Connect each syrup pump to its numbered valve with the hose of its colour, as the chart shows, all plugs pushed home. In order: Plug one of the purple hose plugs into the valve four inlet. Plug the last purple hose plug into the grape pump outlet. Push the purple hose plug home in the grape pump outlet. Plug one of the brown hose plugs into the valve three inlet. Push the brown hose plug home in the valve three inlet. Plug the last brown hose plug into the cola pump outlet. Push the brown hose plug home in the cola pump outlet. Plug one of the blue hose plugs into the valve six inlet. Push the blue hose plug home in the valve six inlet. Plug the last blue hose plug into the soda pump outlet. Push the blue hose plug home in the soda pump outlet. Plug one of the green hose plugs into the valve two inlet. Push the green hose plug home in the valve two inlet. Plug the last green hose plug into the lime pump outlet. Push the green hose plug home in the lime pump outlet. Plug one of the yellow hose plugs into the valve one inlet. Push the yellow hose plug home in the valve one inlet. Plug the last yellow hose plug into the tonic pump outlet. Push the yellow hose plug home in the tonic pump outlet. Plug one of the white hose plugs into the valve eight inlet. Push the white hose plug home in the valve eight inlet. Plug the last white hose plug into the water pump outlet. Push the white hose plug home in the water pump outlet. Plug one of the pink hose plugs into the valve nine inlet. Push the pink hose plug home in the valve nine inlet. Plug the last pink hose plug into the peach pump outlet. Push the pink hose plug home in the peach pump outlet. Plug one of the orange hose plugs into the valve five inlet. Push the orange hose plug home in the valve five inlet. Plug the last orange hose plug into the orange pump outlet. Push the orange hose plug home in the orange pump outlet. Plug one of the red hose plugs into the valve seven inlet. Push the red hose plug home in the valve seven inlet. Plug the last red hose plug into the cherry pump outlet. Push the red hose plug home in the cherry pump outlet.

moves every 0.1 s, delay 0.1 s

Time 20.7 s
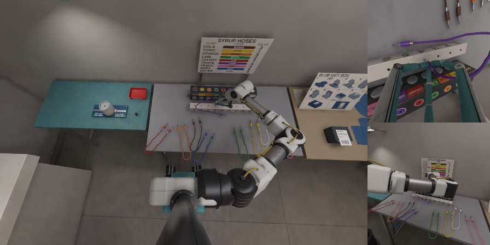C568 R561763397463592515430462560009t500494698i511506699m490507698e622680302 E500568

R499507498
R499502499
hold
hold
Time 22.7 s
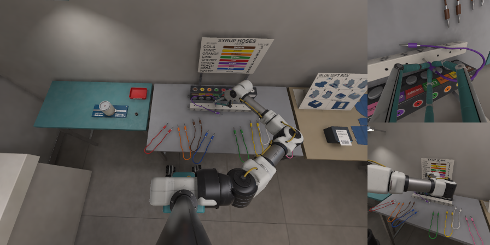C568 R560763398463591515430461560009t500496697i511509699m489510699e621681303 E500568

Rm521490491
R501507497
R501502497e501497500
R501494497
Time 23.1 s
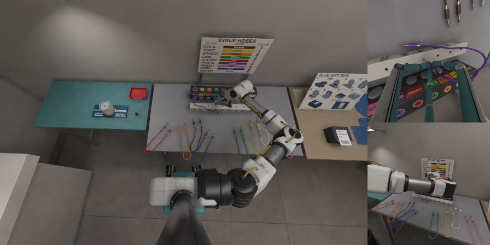C568 R560763398462591515430461560009t500496697i511509699m489510698e621681303 E500568

R501491496501500501500
R501493496504500503500
R501496496507500505500i477493491m522493491
R501499495509500507500
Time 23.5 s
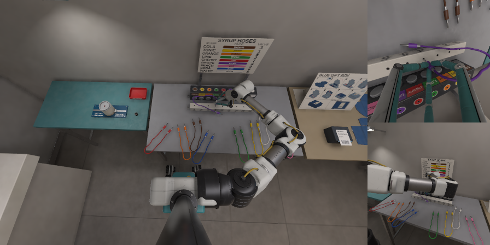C568 R561762397460590518431458559009t500494698i511507699m489507698e623679299 E500568

R501501496509500508500i478493491m522493492
R501502496509500508500
R501502496509500508500
R501503496510500508500
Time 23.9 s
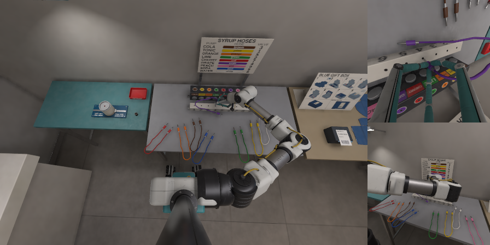C568 R560762397453584527435446554009t500493698i512506699m490507698e627680293 E500568

R501503497508500506500i477494491
R501504498
R499505498
R499507498
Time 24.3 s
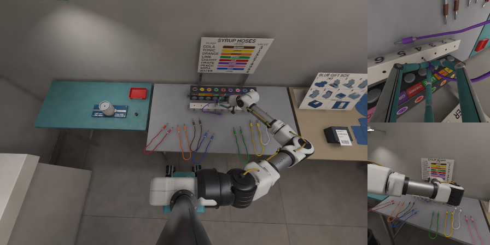C568 R561763397448579532438439550009t500494698i512506699m490507698e628680290 E500568

R499507498
R499507498500500500500
hold
hold
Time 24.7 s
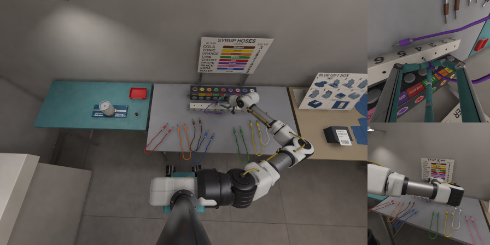C568 R561763398448578534438438549009t500495697i512507699m490508698e628681290 E500568

hold
hold
hold
hold
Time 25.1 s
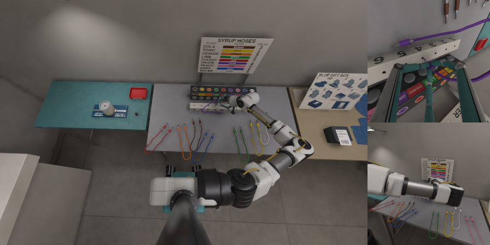C568 R561763398448578534439438549009t500495697i512507699m490508698e629681290 E500568

hold
R499500498
R498494498
R497492500
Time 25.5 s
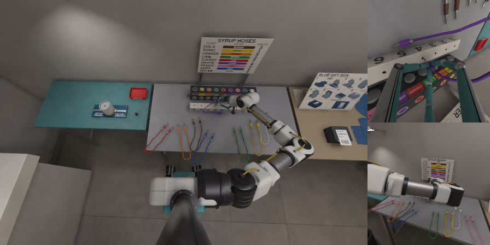C568 R561763397448578533439438549009t500495698i512507699m490508698e629681290 E500568

R496491502
R497492502
hold
hold
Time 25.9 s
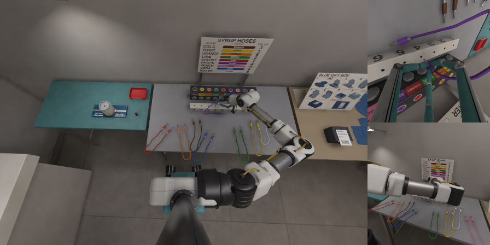C568 R560761397448579533438439549009t500494698i512506699m490507698e628680289 E500568

hold
hold
R498498499496500497500
R498498499493500493500
R497498500490500490500
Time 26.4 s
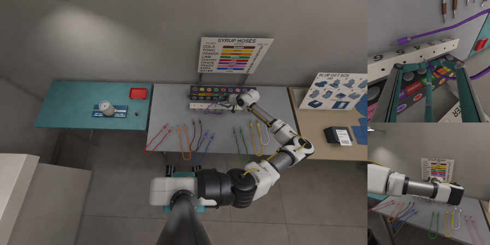C568 R560761397449580531437441550009t500494698i512506699m490507698e628680290 E500568

R497500499490500490500
R498501499492501493500
R499504499
R499505499498500498500
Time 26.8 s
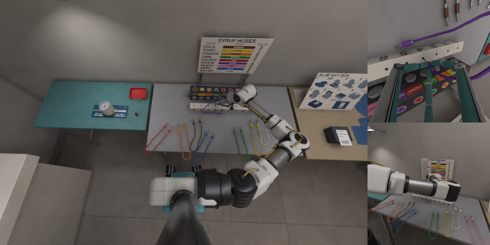C568 R561762397457587523432452556009t500494698i512506699m490507698e625680296 E500568

R499506498
hold
R499502499i477494491
hold
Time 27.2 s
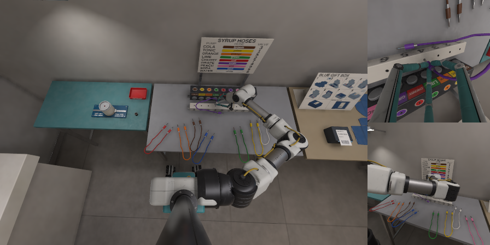C568 R561764397458588522432454556009t500494698i512506699m490507698e624681297 E500568

hold
R499499499501500500500
hold
hold
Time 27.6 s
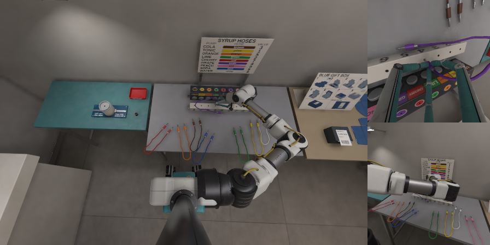C568 R561764397458588522432454556009t500494698i512506699m490507698e624681297 E500568

hold
hold
hold
Rt500505498i472491488m526490489
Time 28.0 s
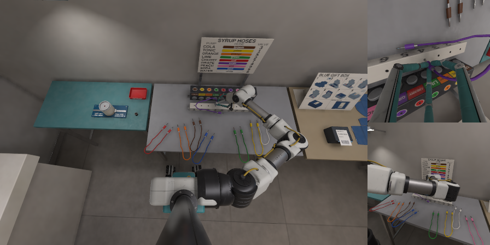C568 R561764397458588522432453556009t500494698i512506699m490507698e624681297 E500568

R500499498t500507497i470490486m528489487
R500502498i469490486
R500505498i471492487
R500508499m527490488
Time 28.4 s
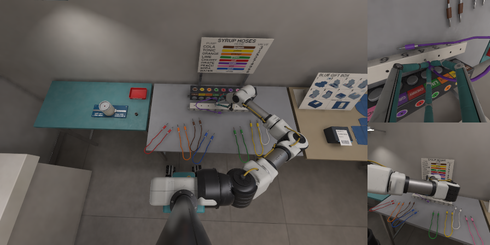C568 R561765397458588522432453556008t500494697i511506698m490506698e624681296 E500568

R499510498
R499510498m527490488
hold
Ri471491488
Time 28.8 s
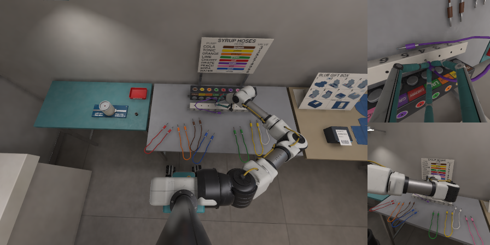C568 R561766398458588523432452556008t500496697i511507698m490508698e624682297 E500568

Rt500504499
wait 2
R499502498m527489488
R499498498e501495501
R500498497
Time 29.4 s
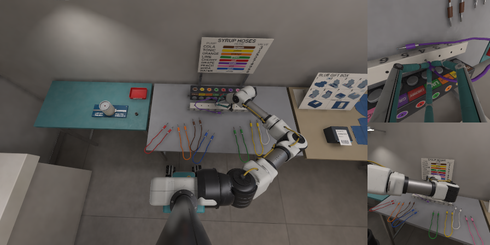C568 R561766398458588523432452556008t500495697i511507698m490508698e625682297 E500568

R500498497
hold
hold
R499502498m528490488
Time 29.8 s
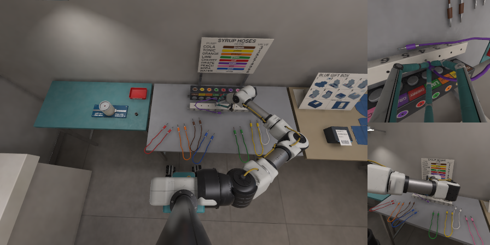C568 R561765397458588523432453556008t500495697i511507698m490507698e625680297 E500568

R499505498
R499509498
R499510498
R499510498
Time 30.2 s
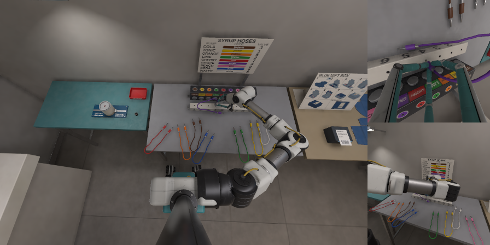C568 R561766397458588523432453556008t500495697i511507698m490507698e625681297 E500568

hold
hold
hold
hold
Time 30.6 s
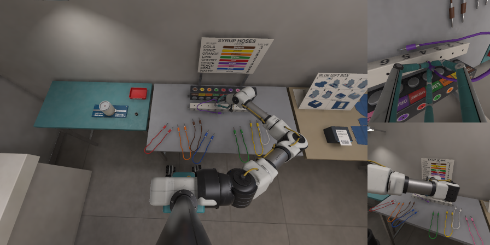C568 R562768397458588523432453556008t500495697i511507698m490508698e625681297 E500568

hold
hold
hold
hold
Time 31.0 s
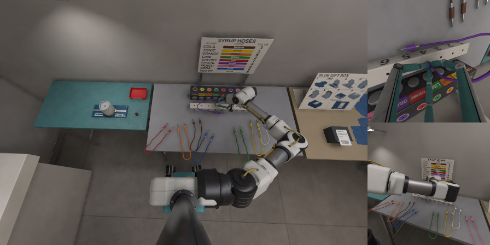C568 R562768397458588523432453556008t500495697i511507698m490508698e625681297 E500568

hold
R499501499t500502500i484496495m514495495
R498498499499500498500t500499500i500500501m500500501
R494496501496500491500i501500500m499500500
R490495503493499483500t500498500i501500500m499500500
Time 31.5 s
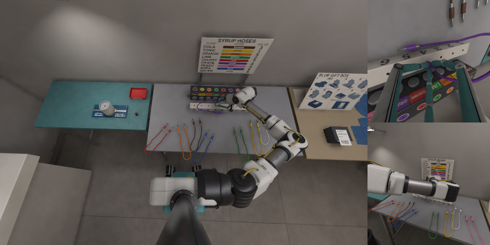C568 R562767397458588523432453556010t500495697i512507699m489508698e625681297 E500568

R486493505490499478500t500498500i501501499m499501499
R487492506490499476500t500497500m498502500
R490493504493499482500t500497500i502502500m497502500
Ri501501500m499501500
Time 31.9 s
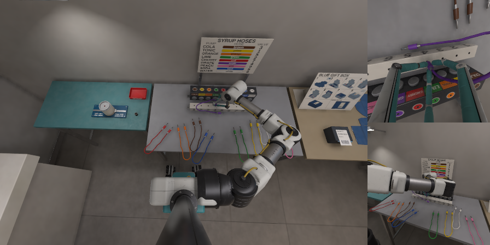C568 R560767397477596513423474559016t500490698i514508698m487509698e617681306 E500568

Rt500501499i499500500m501500500
Rm502499500
Rt500503499
Rt500503499
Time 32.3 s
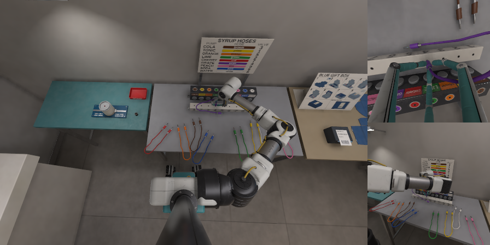C568 R559766397486598510421482559018t500487698i514509698m487510698e614680310 E500568

Rt500496501i498498501m501497501
R498498499t500496502
Ri497498501m502498501
Rt500498500i496498500m503498500
Rt500499500i496498500m504498500
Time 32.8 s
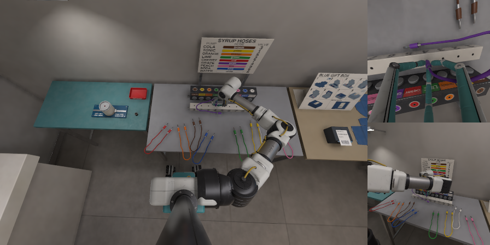C568 R559766397486598510421482559016t500483700i512507700m489507699e614680310 E500568

Ri495497500m504498500
Ri498499499m501500499
Rt500508497i489494495m510494495
Rt500519493i476487488m523487489
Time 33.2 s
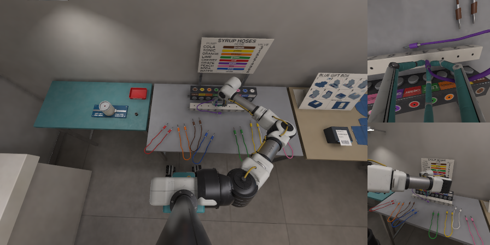C568 R559766397486598510421482559013t500483699i509505700m491505699e614680310 E500568

Rt500529488i464479479m536479480
Rt500529488i462478477m537478478
Rt500528488i463477477
hold
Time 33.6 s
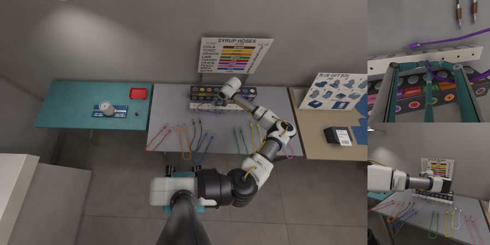C568 R559766397486598510421482559008t500486698i507505699m493505698e614680310 E500568

hold
R499500499
R500504499
R500508498
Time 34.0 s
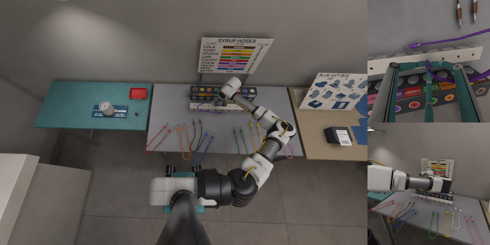C568 R559766397486598510421482559008t500486697i507505699m493505698e614681310 E500568

R500512498
R500516498
R500519498t500526489m536476477
R500519497t500527489i463477478m536477478
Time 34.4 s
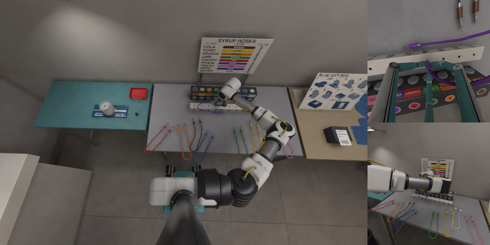C568 R560768399486598511421482559008t500487697i507506698m494506698e615681311 E500568

R500514498
hold
hold
R500509498499500499500
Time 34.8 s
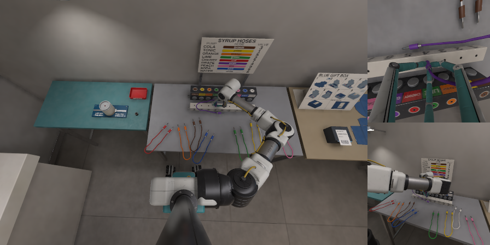C568 R560770399485598511421482559008t500487697i507506698m494506698e614682312 E500568

hold
hold
hold
hold
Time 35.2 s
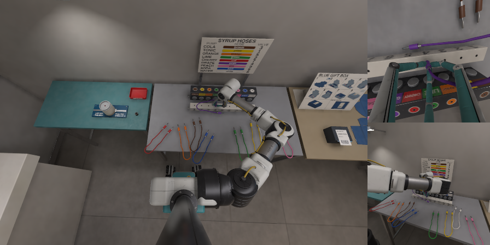C568 R560770399486598511421482559008t500487697i507506698m494506698e614682312 E500568

Rt500526489i465478479m534478480
R499504498t500513496i482489492m517489492
R499499499t500499500i500500501m500500501
R498497499i501500500m499500500
R498496499t500498500i501500500m499500500
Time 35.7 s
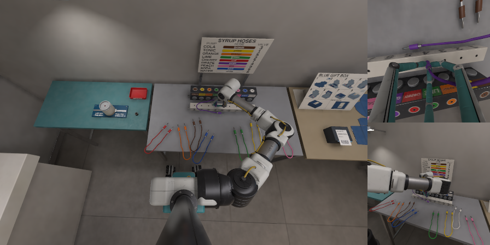C568 R560770398486598511421483559010t500487697i508507699m493507698e614682311 E500568

R498494498t500498500i501500499m499500499
R499491498t500497500i502501500m498501500
R500484498t500489501i512506500m487507500
R501478497t500483502i517508501m483509501
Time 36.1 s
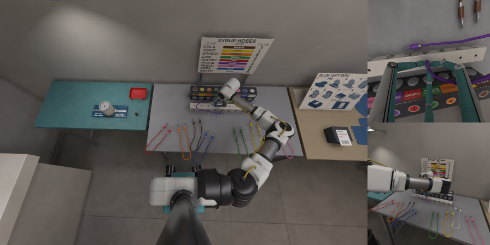C568 R559769397486599510421483559015t500483697i510507699m491508698e614682310 E500568

R502469496i514507500m486507501e509485496
R504461494t500495501e511481495
R507451491503500497500t500501500m497500500
R510445487506500492500t500501500i501500500
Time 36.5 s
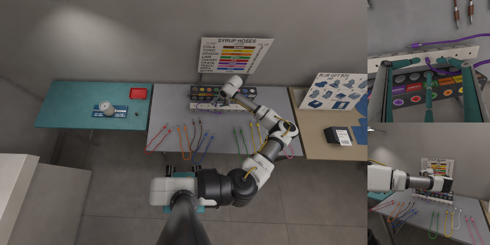C568 R561758396486598511421483559051t500467699i527516699m474516699e617676309 E500568

R510449479513500484500m499500500
R509461473519500476500
R502491470523500471500
R494518471525500469500
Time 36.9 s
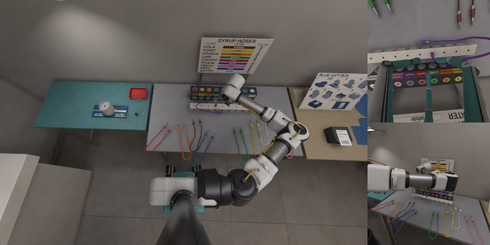C568 R565744392501597523419488557051t500468699i527516699m473516699e622672304 E500568

R487540474525500468500
R483549477525500468500
R482552478523500469500e463553517
R483551478521501472500e459551516
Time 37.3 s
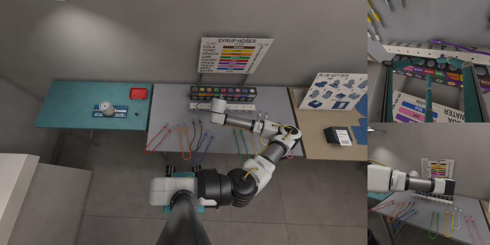C568 R565754385538578550417504556051t500468699i527516699m473516699e615687306 E500568

R486547480516501478500
R488541482511500486500
R492532486506500492500
R495524490
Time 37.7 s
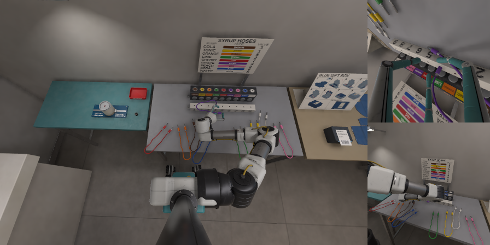C568 R563767380554558561420513558051t500468699i527516699m473516699e606698309 E500568

R497514494
hold
hold
hold
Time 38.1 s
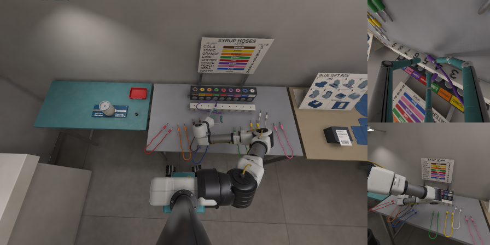C568 R562773378555555563420514558051t500468699i527516699m473516699e603702309 E500568

hold
R504507507t500504500i496498500m504497500
R509514514500500499500
R511518518t500504500i496498500m504498500
R510516516t500504500i496498500m504498500
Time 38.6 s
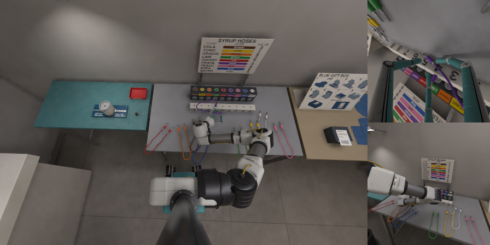C568 R563775380556555562420514558044t500471699i525514699m476514699e603703309 E500568

R507512512m504498500
R504509508t500504501i498498501m504498500
R503507505t500504500i499498501m504498500
R502506504t500504500i500498501m504498500
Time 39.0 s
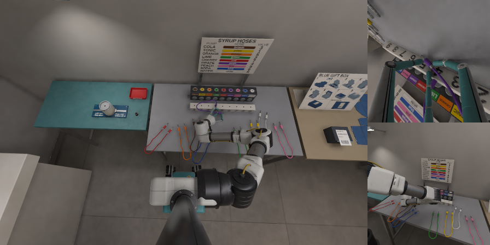C568 R566780385555555563420514558027t500477700i512509698m482510699e602703310 E500568

Rt500505500i501498502m503498501
Rt500504500i501498502m503499501
R501502500t500505500i501498502m503498500
R501502500t500505500i500497501m504498500
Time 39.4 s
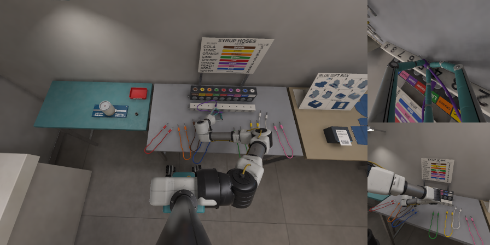C568 R566781386555555562420514558016t500482699i506506698m486507699e602703310 E500568

Rt500505500i504500501m504498500
Rt500503499i499497499m505498498
Rt500508497i492493496m512494495
Rt500513495i486489493m518490492
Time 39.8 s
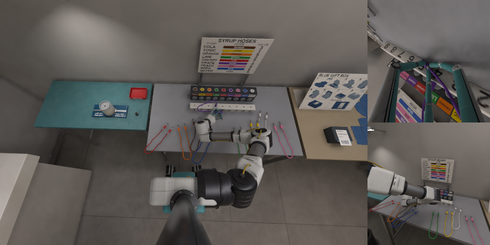C568 R567781386555555562420514558011t500485700i505505699m488507700e602703310 E500568

Rt500513495i486490493
Rt500514495i486489493m518490492
hold
R499499499
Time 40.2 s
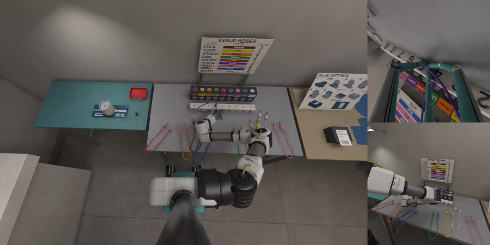C568 R567781386556555562420515558008t500486699i503504698m489506699e602703309 E500568

R498498497e501497502
R498494496
R498488497
R500480499500500500500t500509497i491493496m512493495
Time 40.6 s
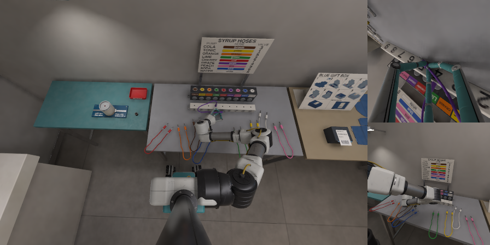C568 R566781385556555562420515558008t500486699i503504698m490506699e602703310 E500568

R502469502500500502500m512493496
R505459503499499504500
R509448502499498507500e531468491
R512439499498497510500e539460485
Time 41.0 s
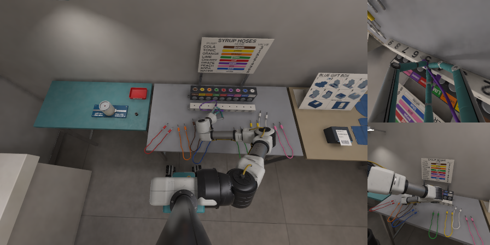C568 R567771386554557562419513558008t500487698i503504698m489506699e608696308 E500568

R514431497497496513500e545454477
R516428496496496516500e547451469
R517427497496496518500e546449463
R518426498495496519500e544447458
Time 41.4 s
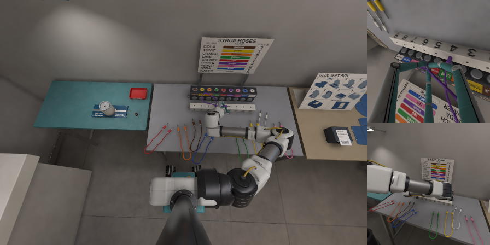C568 R571753385544565562416504555008t500487698i503504698m490506699e619685303 E500568

R518426497495495520500
R518425495494495521500
R518425494493495522500
R518427498493495523500i490492495m513492494
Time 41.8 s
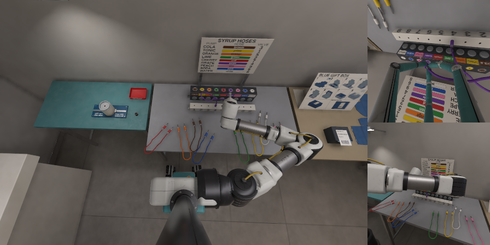C568 R576730385524577559415488551008t500487698i503504698m490506699e632668289 E500568

R519437514492495523500i491493496m512492495
R520449533491496523500
R520463552491496522500
R520472563491496522500e488492533
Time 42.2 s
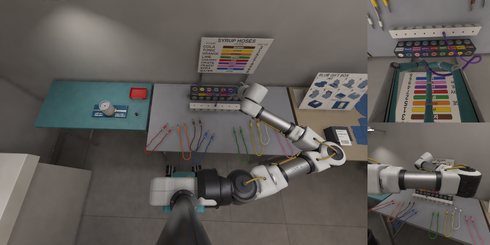C568 R582708391498586551418469548008t500487698i504503699m490507699e636656281 E500568

R519479568491496521500e482493543
R519485567492496519500i489493495m512492495
R516503560492497518500t500511497i487492494m514490494
R514524550493497516500t500512496i486491493m516489493
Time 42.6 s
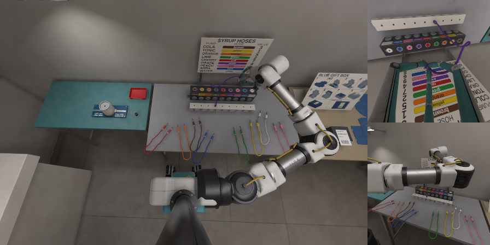C568 R587702412475588541425455549007t500487698i504503699m491507699e629655297 E500568

R509547532493498514500t500513496i485490493m517489493
R506560515494498511500
R503566504496499507500
R501565499t500509497i490494495m511492495e494522504
